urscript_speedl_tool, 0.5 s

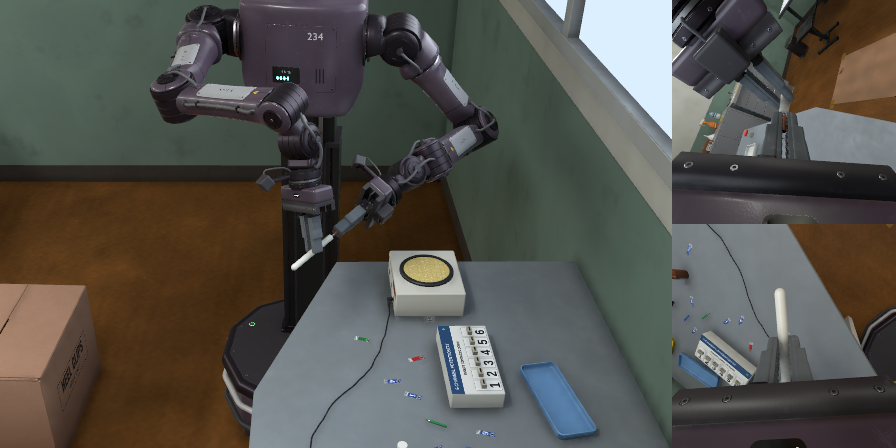R -31 839 1291, 14 94 -31, -61 33 72, 10. L 22 829 1340, -68 24 -69, -16 87 46, 4. Base. Camera 1056, 1 52 85, 100 -2 0

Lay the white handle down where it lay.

speedl(in_tool([0.000, 0.000, 0.000, 0.00, 0.00, 0.00]), a=5) # right
rq_move(255) # right
speedl(in_tool([-0.001, 0.000, -0.001, 0.00, 0.00, 0.01]), a=5) # left
rq_move(211) # left
set_base([0.000, 0.000, 0.000])
